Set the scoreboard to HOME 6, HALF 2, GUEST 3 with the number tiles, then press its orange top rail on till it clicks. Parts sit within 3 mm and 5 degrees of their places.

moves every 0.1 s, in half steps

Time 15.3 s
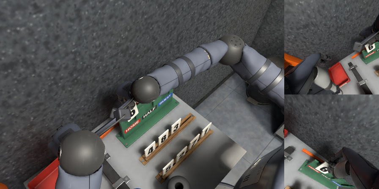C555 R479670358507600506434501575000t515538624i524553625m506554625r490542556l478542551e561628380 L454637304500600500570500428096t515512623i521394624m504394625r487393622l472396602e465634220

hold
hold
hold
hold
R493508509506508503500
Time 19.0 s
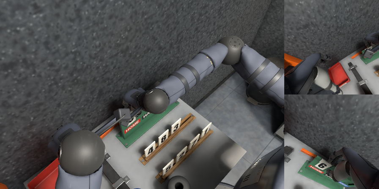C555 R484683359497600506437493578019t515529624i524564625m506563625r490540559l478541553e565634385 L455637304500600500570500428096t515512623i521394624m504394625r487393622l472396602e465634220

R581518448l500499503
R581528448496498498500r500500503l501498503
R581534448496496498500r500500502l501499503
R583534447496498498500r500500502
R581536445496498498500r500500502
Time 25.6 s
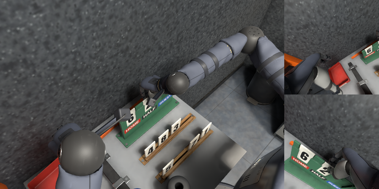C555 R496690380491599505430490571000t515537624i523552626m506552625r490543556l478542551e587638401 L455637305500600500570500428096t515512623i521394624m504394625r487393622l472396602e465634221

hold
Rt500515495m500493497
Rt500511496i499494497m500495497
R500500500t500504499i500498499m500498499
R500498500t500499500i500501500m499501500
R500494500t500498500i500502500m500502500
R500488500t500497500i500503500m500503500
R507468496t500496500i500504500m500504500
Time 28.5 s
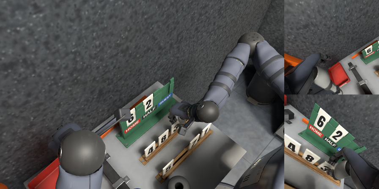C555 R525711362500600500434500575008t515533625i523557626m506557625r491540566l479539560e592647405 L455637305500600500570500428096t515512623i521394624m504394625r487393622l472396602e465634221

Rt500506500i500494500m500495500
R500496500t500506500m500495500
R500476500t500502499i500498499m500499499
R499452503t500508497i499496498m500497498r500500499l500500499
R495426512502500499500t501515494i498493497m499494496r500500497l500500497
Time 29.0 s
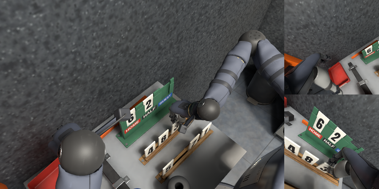C555 R525706362500600500434500575002t515536625i524553626m506554625r491540566l479539560e593644405 L455637305500600500570500428096t515512623i521394624m504394625r487393622l472396602e465634221

R493410523502500496500t502518493i498492496m499492495l501500497
R487410540502500496500r500500497
R482418560504502495500i498491496m500491496r500500497l501501497
R480426572504502495500
R478432578504502495500r499500497
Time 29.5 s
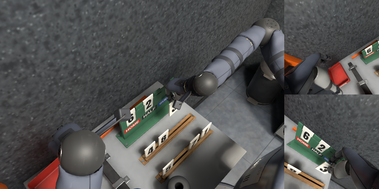C555 R521684374504600503434500575000t515538624i524553625m507553625r491540561l480540555e599632405 L455637305500600500570500428096t515512623i521394624m504394625r487393622l472396602e465634221

R478438578r499500497l500500498
R480444572503500498500
R485456557503500498500r500501497l500500498
R491470540
R495486519502500499500
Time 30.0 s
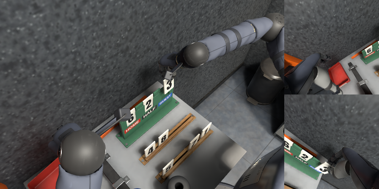C555 R517671391506600505435500576000t515538624i524552625m507553625r490540558l479540552e604628405 L455637305500600500570500428096t515512623i521394624m504394625r487393622l472396602e465634221

Rr500501499l500501499
hold
hold
R499502503505504501500r499501499l500501499
R496504505508506502500
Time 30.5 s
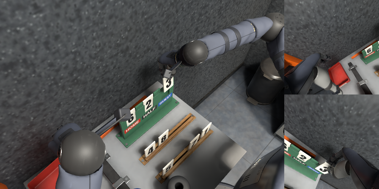C555 R516670392506600507435499576000t515538624i524552625m507553625r490541557l478541551e603628405 L455637305500600500570500428096t515512623i521394624m504394625r487393622l472396602e465634221

R494504506508506502500
R494504506508506502500
R494506506507504500500
R493508509
R491510512
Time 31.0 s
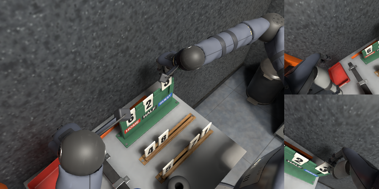C555 R515672394506599513438493579000t515538624i524552625m507553625r490542556l478542551e601628404 L455637305500600500570500428096t515512623i521394624m504394625r487393622l472396602e465634221

R489508513
R492508507
R498508501
R499506498498494501500
R499504498498490501500t503516494m498490495r500501500
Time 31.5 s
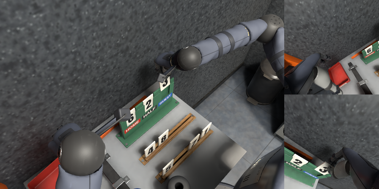C555 R513674396505599513437493578000t515538624i524552625m507553625r490542556l478542551e600629404 L455637305500600500570500428096t515512623i521394624m504394625r487393622l472396602e465634221

R504506502496492505500
R509510504492498510500
R507508505
R504502502
hold
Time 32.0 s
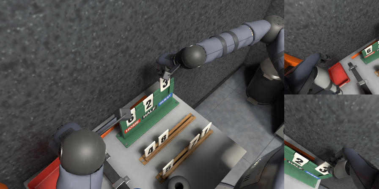C555 R514676396501600509435494576000t516538624i524553625m506553625r490543556l478542551e604632406 L455637305500600500570500428096t515512623i521394624m504394625r487393622l472396602e465634221

hold
hold
R503520501499498503500
R504540502499498505500
R505554504498498504500
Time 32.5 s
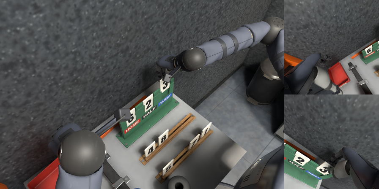C555 R514680396499600508434493575000t516538624i524553625m506553625r490543556l478542551e606634407 L455637305500600500570500428096t515512623i521394624m504394625r487393622l472396602e465634221

R504556502498498504500
R502550499499498503500
R502536499
R500518500
hold
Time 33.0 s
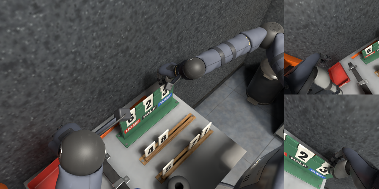C555 R515690397497600508434492574000t516538624i524552625m506552625r490543556l478542551e607640408 L455637305500600500570500428096t515512623i521394624m504394625r487393622l472396602e465634221

hold
hold
R501500502t502513496i498493498m499493496
R501496502t501504499i499498499m500498499
R500494500t500499500i500501500m500501500
R498490501t500498500i500502500m500502500
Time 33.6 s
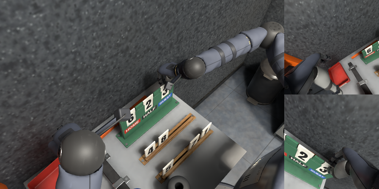C555 R515690397497600507434493574003t516536624i524554626m506554626r490543556l478542551e607639408 L455637305500600500570500428096t515512623i521394624m504394625r487393622l472396602e465634221

R495472499498500501500t500497500i500503500m500503500
R489454497496500498500t500496500i500504500m500504500
R471448494493500495500t500488500i500514500m500514500r500500503l500499504
R453454491487500494500t500481500i500519500m500521500r500499504l500499503
R450470490486500492500t500483500i500520500m500520500r500498507l501498506
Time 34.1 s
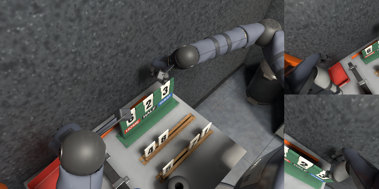C555 R507679395501600500434500575035t515521625i524570626m506571625r490542559l478541554e601635406 L455637305500600500570500428096t515512623i521394624m504394625r487393622l472396602e465634221

R460484491489500493500t500490500r500499504l500499503
R479492496r500501503l500500503
Ri500502500r500500502l500500502
Rr500500502
hold
